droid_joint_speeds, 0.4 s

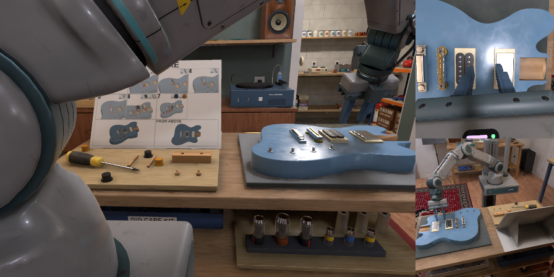R joints 67 57 32 64 -9 49 -52, 563 -488 976, 41 0 -91, 9 -100 3, 36. Torso joints 545. Camera -96 -152 1134, 95 7 -31, 7 -100 -2

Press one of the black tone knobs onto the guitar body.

[-0.22, -0.63, -0.14, 1.12, -0.27, -0.73, 0.13, 0.68, 0.000]
